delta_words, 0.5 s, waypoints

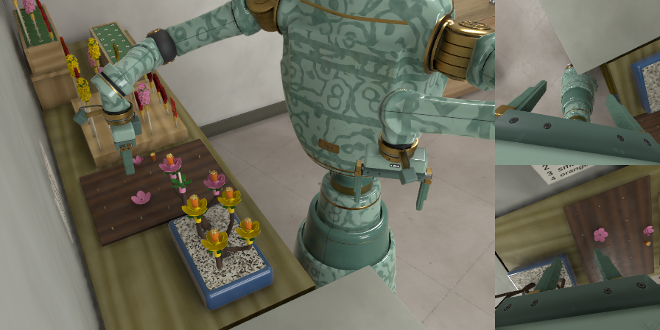R -334 725 929, -6 100 -3, -36 1 93, 60. L 245 687 719, 0 100 0, -97 0 24, 110. Base. Camera 949, -4 63 78, 100 6 0

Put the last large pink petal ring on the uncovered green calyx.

R left 19 down 160 away 86 tipaway 1 cw 4 tipright 4 L right 0 B500500500
